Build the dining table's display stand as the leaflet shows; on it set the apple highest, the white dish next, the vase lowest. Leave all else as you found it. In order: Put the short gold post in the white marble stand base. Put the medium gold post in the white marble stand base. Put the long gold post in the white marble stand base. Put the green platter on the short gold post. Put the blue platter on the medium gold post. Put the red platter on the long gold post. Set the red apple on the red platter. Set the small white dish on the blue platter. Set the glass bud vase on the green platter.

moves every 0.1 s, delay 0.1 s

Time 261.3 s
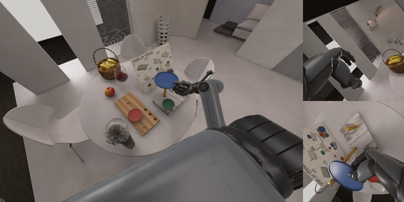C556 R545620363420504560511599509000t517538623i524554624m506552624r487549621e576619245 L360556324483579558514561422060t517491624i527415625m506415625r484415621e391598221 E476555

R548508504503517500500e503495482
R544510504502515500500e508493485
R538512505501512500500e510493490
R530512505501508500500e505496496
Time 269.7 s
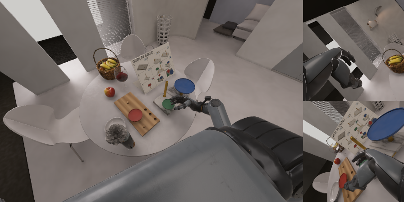C556 R534638336404520481488531594072t517503624i528591625m506591625r483591621e580614233 L360556324483579558514561422060t517491624i527415625m506415625r484415621e391598221 E476555

R468505498512487494500t500492500i501507500m500507500r499507500
R468505499512488494500t500497500i500502500m500502500r500502500
R469505499512488494500t500493500i501507500m500507500r499507500
R470505499512487494500t500497500i500503500m500503500r500504500
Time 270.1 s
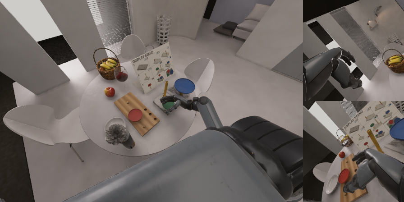C556 R520640335411533468472515595084t517496624i528597625m506597625r483597621e579616239 L360556324483579558514561422060t517491624i527415625m506415625r484415621e391598221 E476555

R471505499512487494500t500493499i501506499m500508500r499507500
R472505500512488495500t500498499i500502499m500503499r500503500
R473505500512488495500t500493497i501507497m500508498r499508499
R474504500512488494500t500498500i500501500m500501500r500501500
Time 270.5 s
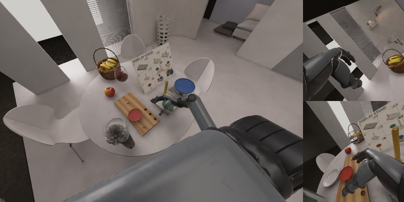C556 R507643334422547459454501589096t517490623i529603624m506604625r482603621e579618247 L360556324483579558514561422060t517491624i527415625m506415625r484415621e391598221 E476555

R475504500513487494500t500494498i501506498m500506499r499506498
R476504500513487494500t500491496i501509496m500509496r499509495
R477504500512488494500t500491495i501510494
R478504499512488495500i501509495
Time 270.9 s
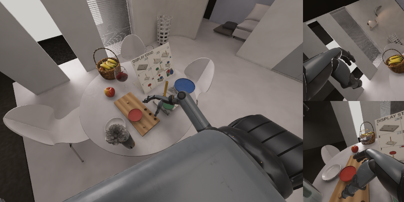C556 R497646334435562455437491577096t516482620i529609622m506612622r481612618e578619257 L360556324483579558514561422060t517491624i527415625m506415625r484415621e391598221 E476555

R479504499512488495500
R480504500512488494500t501500500e493502519
R481503500512487495500
R481503500513487495500
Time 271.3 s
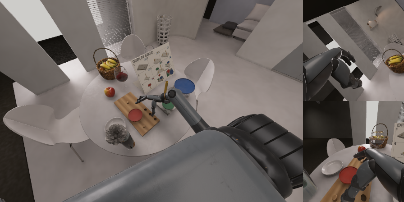C556 R488648334449574456423484562096t517479617i530613621m506616620r481616616e575620265 L360556324483579558514561422060t517491624i527415625m506415625r484415621e391598221 E476555

R483504500513488494500
R484503500512488495500
R485502500512487495500
R486503500513487495500
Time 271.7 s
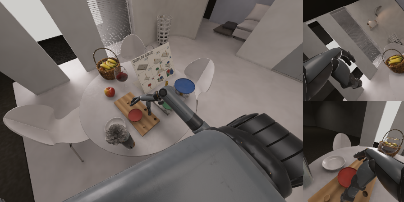C556 R481650334464585463411481542096t517479617i530613620m506616620r481616616e573619274 L360556324483579558514561422060t517491624i527415625m506415625r484415621e391598221 E476555

R487503499513487495500
R488502499512487495500
R489502499512488495500
R490502499512488495500
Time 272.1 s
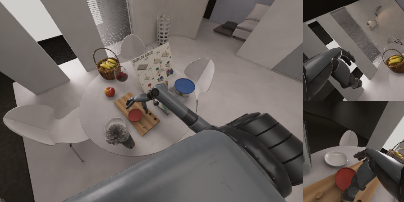C556 R476652334477594474404482520096t517479617i530613620m506616620r481616616e571618282 L360556324483579558514561422060t517491624i527415625m506415625r484415621e391598221 E476555

R492502499511489495500
R494501499510489496500
R496501499509490496500
R496500499509491496500
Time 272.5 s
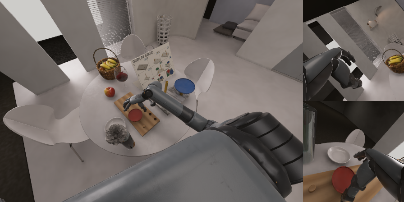C556 R473653335487598486401487500096t517479617i530613620m506616620r481616616e570616287 L360556324483579558514561422060t517491624i527415625m506415625r484415621e391598221 E476555

R497500499508492497500
R498500499507493497500
R499500499505494498500
R499500499504496499500
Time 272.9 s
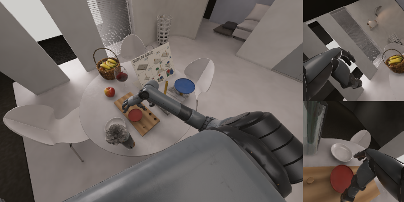C556 R473653334494600497401493488096t517479617i530613620m506616620r481616616e570615290 L360556324483579558514561422060t517491624i527415625m506415625r484415621e391598221 E476555

hold
R500500500
hold
hold
hold
